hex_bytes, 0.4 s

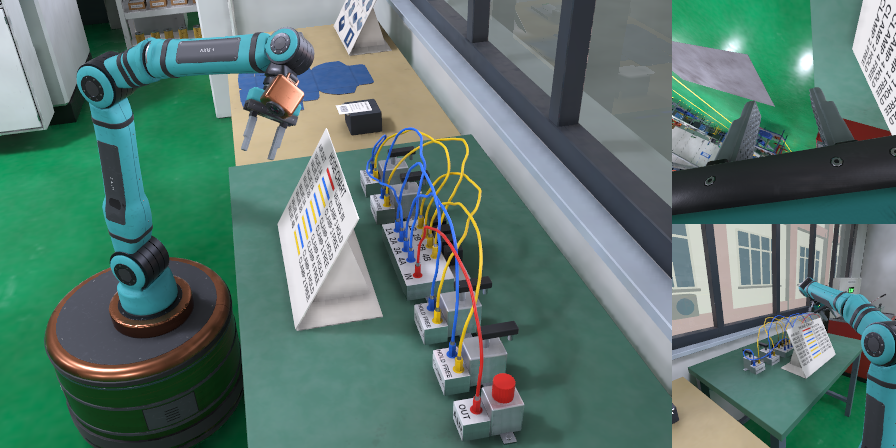R -210 669 1308, -35 75 -56, 85 50 14, 50. Base. Camera 1001, -4 55 83, 100 7 0

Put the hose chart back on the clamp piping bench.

done
